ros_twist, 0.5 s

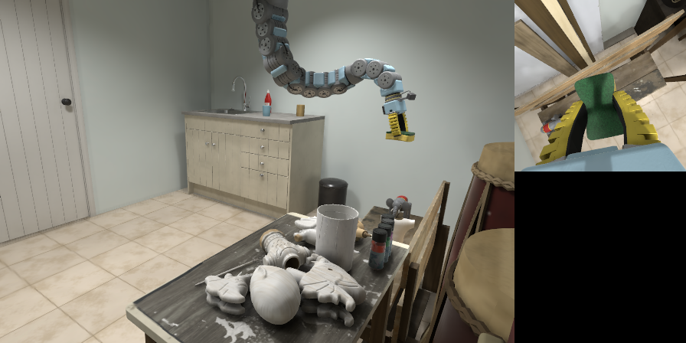R 477 -459 979, 7 -33 -94, -97 -23 1, 42. Base. Camera -608 -1318 1150, 44 86 -26, 89 -45 2

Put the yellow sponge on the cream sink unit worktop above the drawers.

twist: {linear: {x: 0.001, y: 0.000, z: 0.000}, angular: {x: 0.00, y: -0.01, z: 0.00}}
gripper: {position: 0.039}
cmd_vel: {linear: {x: 0.173, y: 0.085}, angular: {z: 0.578}}
